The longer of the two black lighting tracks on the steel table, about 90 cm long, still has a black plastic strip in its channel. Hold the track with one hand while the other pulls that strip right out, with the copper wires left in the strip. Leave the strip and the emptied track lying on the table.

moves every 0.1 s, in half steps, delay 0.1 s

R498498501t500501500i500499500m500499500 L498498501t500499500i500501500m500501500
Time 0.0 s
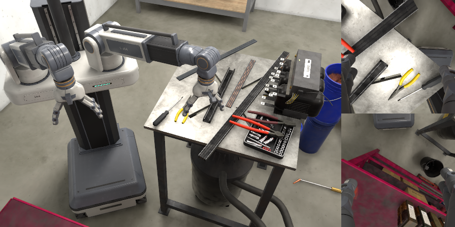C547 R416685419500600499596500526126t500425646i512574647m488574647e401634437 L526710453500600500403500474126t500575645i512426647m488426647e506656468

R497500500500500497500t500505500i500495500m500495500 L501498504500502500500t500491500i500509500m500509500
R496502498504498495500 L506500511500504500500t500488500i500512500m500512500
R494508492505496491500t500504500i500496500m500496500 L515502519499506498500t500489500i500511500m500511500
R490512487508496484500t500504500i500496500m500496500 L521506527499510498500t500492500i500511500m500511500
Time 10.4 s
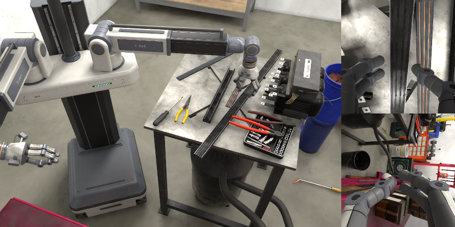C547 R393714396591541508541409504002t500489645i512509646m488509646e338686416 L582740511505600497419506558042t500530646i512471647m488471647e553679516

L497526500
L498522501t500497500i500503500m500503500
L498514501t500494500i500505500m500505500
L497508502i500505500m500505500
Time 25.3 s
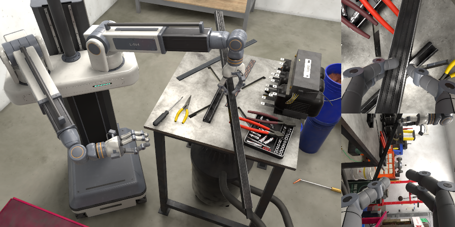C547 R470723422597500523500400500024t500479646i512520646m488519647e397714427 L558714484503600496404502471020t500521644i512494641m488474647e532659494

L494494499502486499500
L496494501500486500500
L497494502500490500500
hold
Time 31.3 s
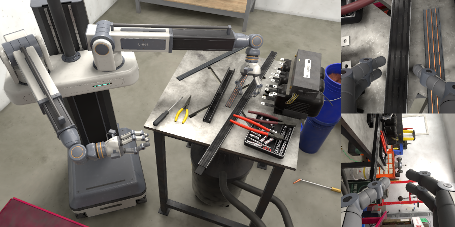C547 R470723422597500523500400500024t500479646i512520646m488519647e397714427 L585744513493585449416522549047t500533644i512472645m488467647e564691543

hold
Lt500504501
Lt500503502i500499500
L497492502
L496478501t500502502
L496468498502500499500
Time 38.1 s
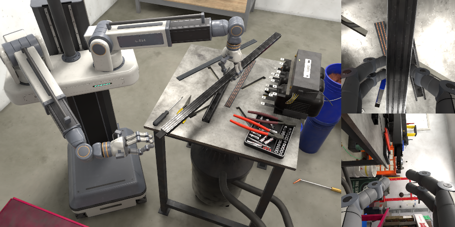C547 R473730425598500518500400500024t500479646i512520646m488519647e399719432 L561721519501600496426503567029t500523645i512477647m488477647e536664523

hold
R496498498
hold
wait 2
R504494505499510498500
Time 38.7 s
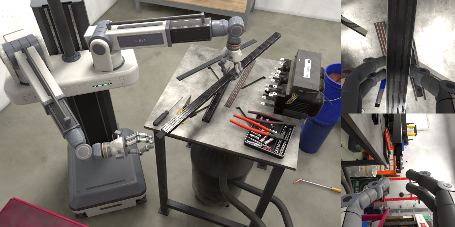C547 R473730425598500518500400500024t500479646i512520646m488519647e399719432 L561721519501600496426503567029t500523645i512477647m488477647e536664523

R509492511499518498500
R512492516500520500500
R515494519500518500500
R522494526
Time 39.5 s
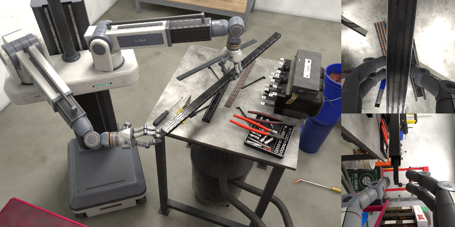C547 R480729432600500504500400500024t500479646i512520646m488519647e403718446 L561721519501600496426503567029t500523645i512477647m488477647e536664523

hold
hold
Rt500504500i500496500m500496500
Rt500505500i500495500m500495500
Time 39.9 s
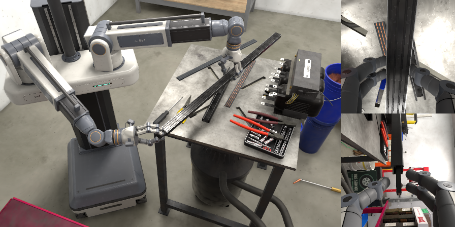C547 R482729434600500504500400500022t500479646i512519646m488519647e405718447 L561721519501600496426504567029t500523645i512477647m488477647e535664523

Rt500505500m500495500
Rt500505500i500495500m500495500
Rt500505500i500495500m500495500
Rt500505500i500495500m500495500
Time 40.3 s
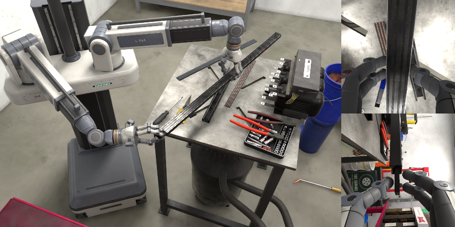C547 R482729434600500504500400500010t500486646i512513647m488513647e405718447 L561721519501600496426503567029t500523645i512477647m488477647e536664523

Rt500505500i500495500m500495500
Rt500505500i500495500m500495500
Rt500501500i500495500m500495500
Rt500505497i500496498m500496498 Lt500476490i500521491
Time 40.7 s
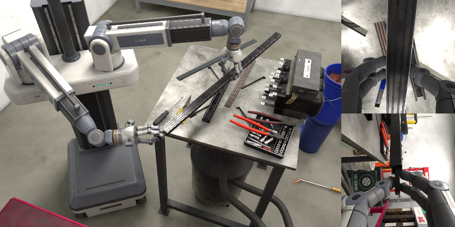C547 R482729434600500504500400500003t500489646i512509647m488509647e405718447 L561721519501600496426503567029t500523645i512477647m488477647e536664523

Rt500515492i500490494m500490494
Rt500524486i500484491m500484491
Rt500525486i500482491m500482491
Rt500523487
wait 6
R494496499
R488496491
R481496482
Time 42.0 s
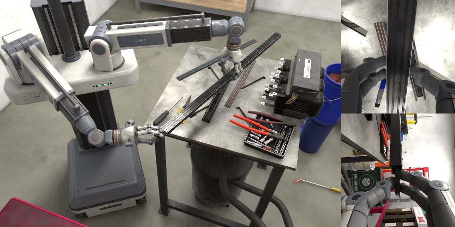C547 R482729434600500505500400500000t500491645i512508646m488508646e404718447 L561721519501600496426503567029t500523645i512477647m488477647e535664523

R472496471
R462496461
R451494450500502500500
R441494440
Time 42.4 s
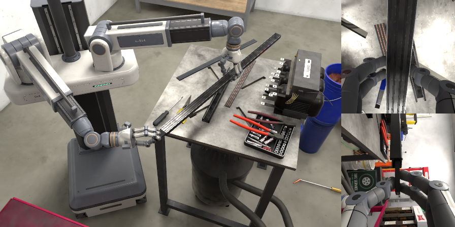C547 R478729429600500505500400500000t500491645i512508646m488508646e400718442 L561721518501600496426503567029t500523645i512477647m488477647e535664522

R428490427
R419490419
R414490412
R414490412
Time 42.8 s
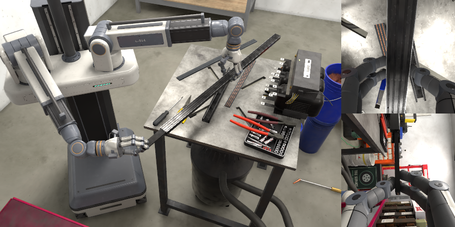C547 R467727418600500505500400500000t500491645i512508646m488508646e392717434 L561721518501600496426503567029t500523645i512477647m488477647e535664522

R414488412
R414488412
R414488412
R414488412
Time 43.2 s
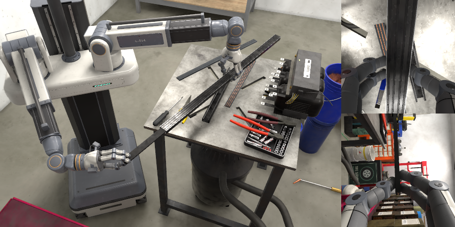C547 R449726399600500505500400500000t500491645i512508646m488508646e377716416 L561721518501600496426503567029t500523645i512477646m488477647e535664523

R414488412
R414488412498502501500
R415488414
R415488414
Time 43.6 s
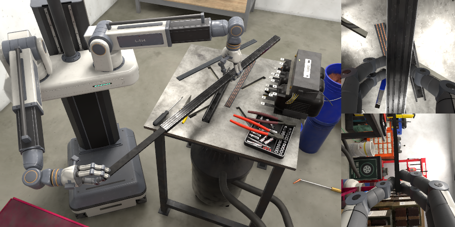C547 R434724382600500504500400500000t500491645i512508646m488508646e365715401 L561721518501600496426503567029t500523645i512477646m488477647e535664523

R418488414
R419488416
R428488427
R438490439
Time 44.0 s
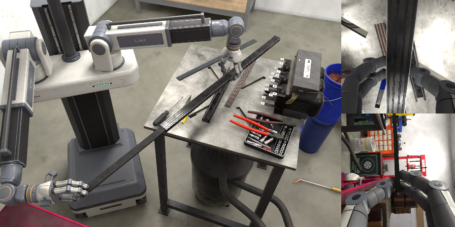C547 R419722366600500504500400500000t500491645i512508646m488508646e353714386 L561721518501600496426503567029t500523645i512477646m488477647e535664523

R454492457
R467494470500500500500
R479494483
hold
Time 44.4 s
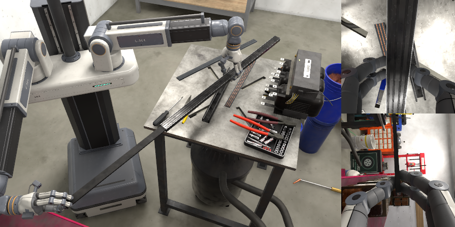C547 R412722359600500504500400500000t500491645i512508646m488508646e349714380 L561721518501600496426503567029t500523645i512478646m488477647e535664523

hold
hold
R496496498t500512495i500491496m500490496
R496494498t500499500i500499500m500499500
Rt500499500i500501500m500501500
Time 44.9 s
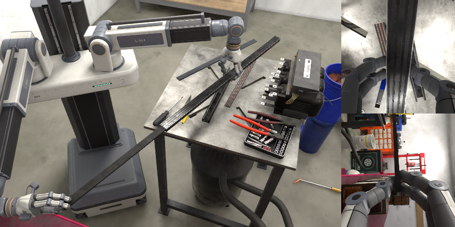C547 R411721358600500504500400500000t500491645i512508646m488508646e348714379 L561721518501600496426503567029t500523645i512478646m488477647e535664523

R497494502t500498500i500503500m500503500
R507494512t500499499i500503500
R522496528
R545498551
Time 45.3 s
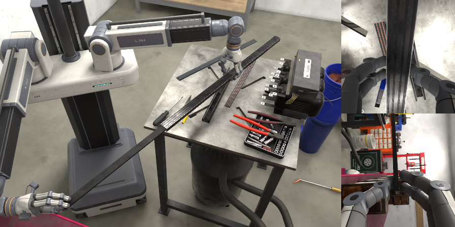C547 R411721358600500504500400500006t500487646i512510646m488510647e348713380 L561721519501600496426504567029t500523645i512478646m488477647e536664523

R561498569
R574496582
R577496587t500501499
R580496590
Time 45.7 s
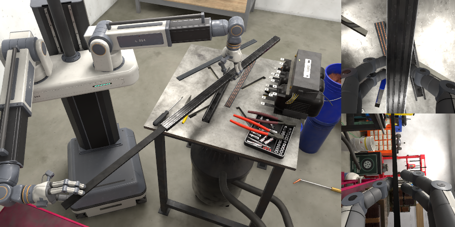C547 R423721371600500504500400500008t500486645i512512646m488511647e358713392 L561721519501600496426504567029t500523645i512478646m488477647e536664523

R580498590t500502499
R579498588
R579498588
R579496588
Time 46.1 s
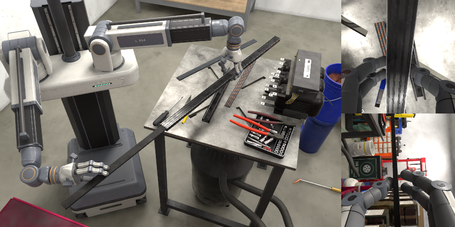C547 R441721391600500504500400500007t500487644i512512646m488511647e374712412 L561721519501600496426504567029t500523645i512478646m488477647e536664523

R579496588t500502500
R579496588 L498496501502500499500
R579496588502500499500
R579498588 L497494500
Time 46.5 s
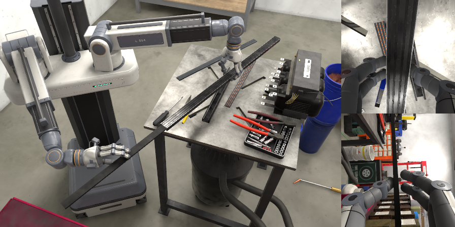C547 R456721406600501504501400500007t500487645i512512646m488511647e384712424 L561721519502600497426503567029t500523645i512478646m488477647e536664523

R576498588
R573496585
R568496578
R552496561
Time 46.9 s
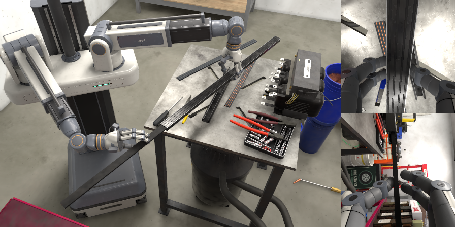C547 R474721426600500504500400500007t500487645i512512646m488511647e399711442 L561721519502600497426503567029t500523645i512478646m488477647e535664523

R535496541t500499501i500496500m500496500
R516496521t500498501i500495500m500495500
Rm500495500
Ri500495500m500495500
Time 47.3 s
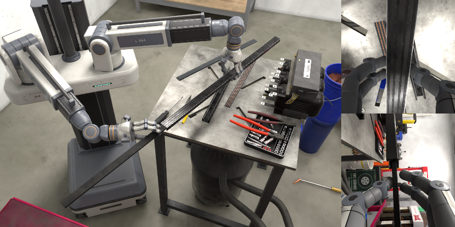C547 R480721433600500504500400500006t500486646i512509647m488509647e402711447 L561721519502600497426503567029t500523645i512478646m488477647e535664523

Rt500507497i500497498m500496498
Rt500516493i500491495m500491495
R497496500t500524488i500486492m500486491 L497496500500500497500
R491496492t500524488i500485492m500484491 L498496501
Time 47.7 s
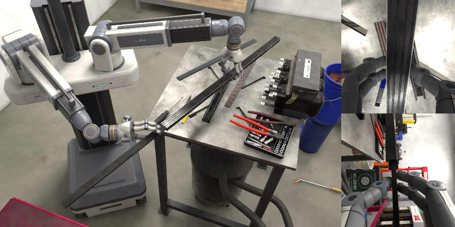C547 R480721433600500504500400500001t500486645i512505645m488505646e402711447 L561721519502600497426503567029t500523645i512478646m488477647e535664523

R480496480t500523488i500484492m500483491 L498496504
R465496464 L501494507
R450496448 L505494509
R434496432 L506494511
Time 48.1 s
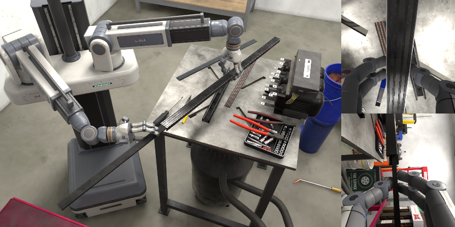C547 R477721430600500504500400500000t500488645i512504645m488505646e400711444 L561721519503600497426504567029t500523645i512478646m488477647e535664523

R424496422 L506496511
R417496413 L507496512
R415496409 L508494514
R412498409 L509494515
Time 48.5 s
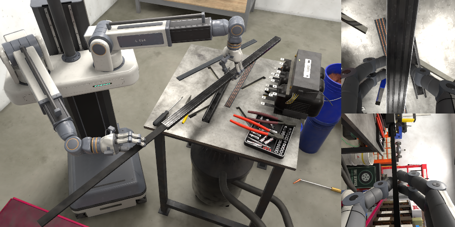C547 R463721414600500504500400500000t500488645i512504645m488505646e387712429 L563721520503600497426504567029t500523645i512478646m488477647e537664524

R413498411 L511494517
R413498411 L512496516
R415496409 L513496517
R415496409 L513496517
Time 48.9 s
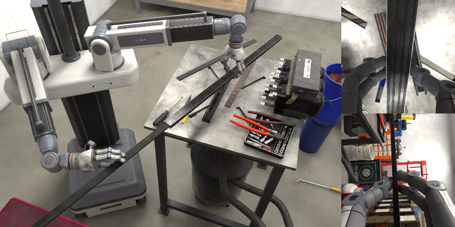C547 R446721396600500504500400500000t500488645i512504645m488505646e375712413 L565721523503600497426504567029t500523645i512477646m488477647e539664526

R414496412 L511494517
R414496412 L509496515500500500500
R415496414 L508496514
R419496416 L507496512
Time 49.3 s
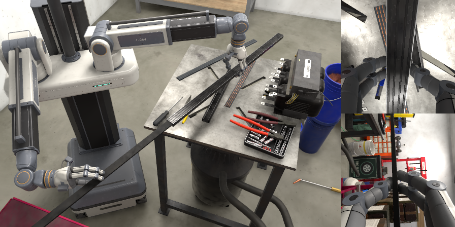C547 R432721381600500504500400500000t500488645i512504645m488505646e365713401 L567721525503600497426504567029t500523645i512477646m488477647e541664528

R423498420 L505496509
R434496432 L503496508
R444496445 L503496508
R461496462 L502494506
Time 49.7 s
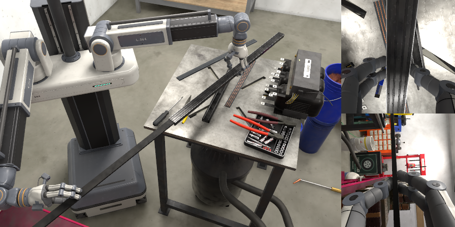C547 R416721363600500504500400499000t500488645i512504645m488505646e351713383 L569721527503600497426504567029t500523645i512478646m488477647e543664530

R472498474 L501494504
hold
R495496496
L498496501
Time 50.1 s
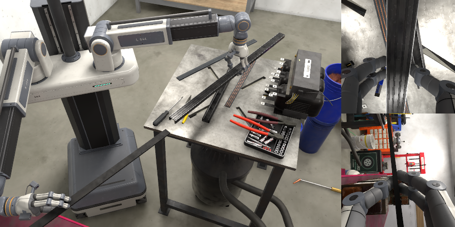C547 R411721358600500504500400499000t500488645i512504645m488505646e348713379 L570721528503600497426504567029t500523645i512478646m488477647e543664530

R498496501
hold
hold
hold
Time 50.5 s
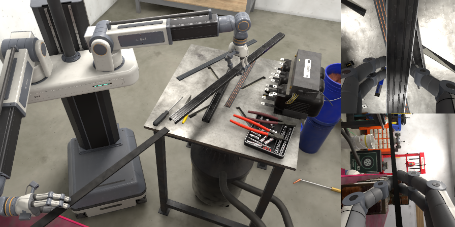C547 R411721358600500504500400499000t500488645i512504645m488505646e348713379 L570721528503600497426504567029t500523645i512478646m488477647e543664530

R500496503
hold
hold
hold
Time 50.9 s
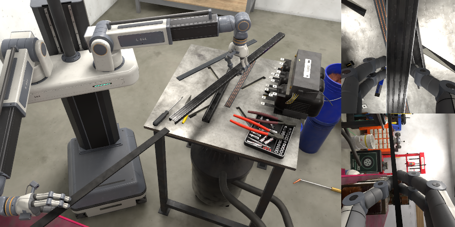C547 R411721358600500504500400499000t500488645i512504645m488505646e348713380 L570721528503600497426504567029t500523645i512478646m488477647e543664530

L505502494500498500500
L512508486500494500500i500521493m500522492
L522514476500492500500
L527518469500490500500
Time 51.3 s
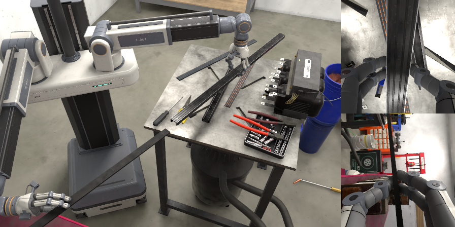C547 R411721358600500504500400499000t500488645i512504645m488505646e348713380 L571722526502600497424504565029t500523645i512477646m488477647e546666528

R503498508501500502500 L532520463499492498500
R508498514504500505500 L532522463498494497500
R517496522506500508500 L530522464496496495500
R523494530511500511500 L529522465495498494500
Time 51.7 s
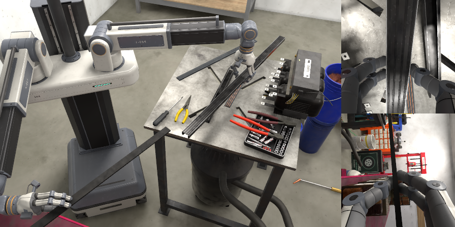C547 R412721359600501504502400498000t500488645i512504645m488505646e349713381 L577727519503600497421504562029t500523645i512477646m488477647e550669523

R531494540514500515500 L524522472
R536496543518502517500 L517526482498500497500
R535496541518502517500 L511540489
R528496536517500515500 L508550491
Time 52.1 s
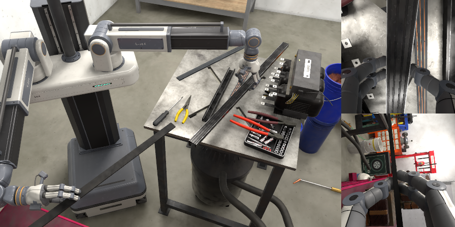C547 R419721367599512504513402487000t500488645i512504645m488505646e356706390 L583733513506600494421508561029t500523645i512477646m488477647e555676519

R526496533513500513500 L505550494
R529496534511500511500 L502538496
R535496541513500513500 L500528500
R540496548517500515500 L498520501
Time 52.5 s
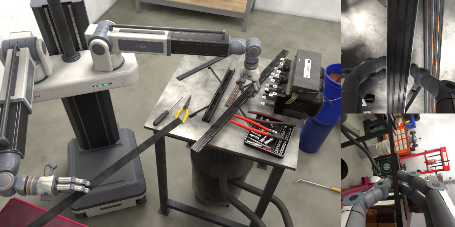C547 R426721374598521505522405478000t500488645i512505645m488505646e362702396 L585744512506600494421508561029t500523645i512477646m488477647e556684518

R547496557520502520500 L498510501
R552496561524502524500 L498504501t500482493i500516494m500517494
R556496565525502526500 Lt500494498i500506498m500506498
R559496566527502525500 Lt500501500i500499500m500499500
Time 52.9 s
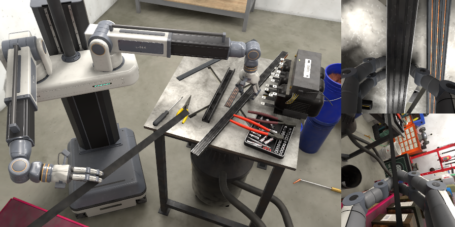C547 R434721384594532508533412467000t500488645i512505645m488505646e369696403 L585746512506600494421508561029t500523645i512477646m488477647e556685517

R560496567527502525500 Lt500502500i500498500m500498500
R560496567526500528500i500483490 L497500502499500498500t500504500i500497500m500497500
R560496567526500528500 Lt500505501i500497500m500497500
R560496567527500525500 L497498502t500508501i500496500m500495500
